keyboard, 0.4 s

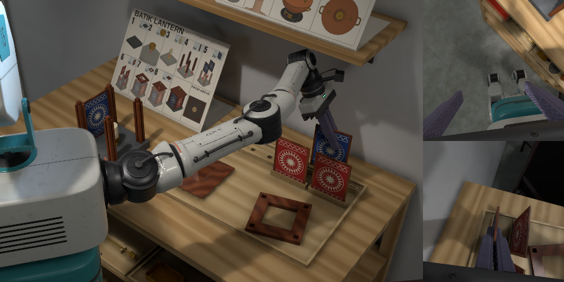R 360 1019 1299, 44 87 -24, -50 1 -86, 3. L -541 780 1067, 0 100 0, 97 0 25, 128. Base. Camera 1991, 1 61 79, 100 -1 0

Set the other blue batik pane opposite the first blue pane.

R> a85 r4 w42 q12 x3
